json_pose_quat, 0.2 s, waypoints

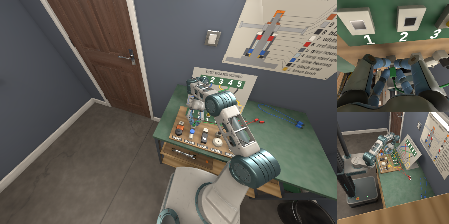R 457 157 65, -58 -11 -81, -57 -65 50, 26, tips 0 -21 155, 18 0 155, 0 24 157, -23 0 157. Base. Head 20 52. Camera 10 188 708, 58 21 -79, 33 -94 0
{"arm": {"position": [0.457, 0.157, 0.065], "rotation": [0.175, 0.873, -0.377, -0.257], "gripper": 0.026, "thumb": [0.000, -0.021, 0.155], "index": [0.018, 0.000, 0.155], "middle": [0.000, 0.024, 0.157], "ring": [-0.023, 0.000, 0.157]}, "base": [0.000, 0.000, 0.000], "head": [0.341, 0.908]}

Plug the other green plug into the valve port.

{"arm": {"position": [0.457, 0.157, 0.063], "rotation": [0.175, 0.873, -0.378, -0.256], "gripper": 0.011, "middle": [0.000, 0.018, 0.155], "ring": [-0.018, 0.000, 0.155]}}
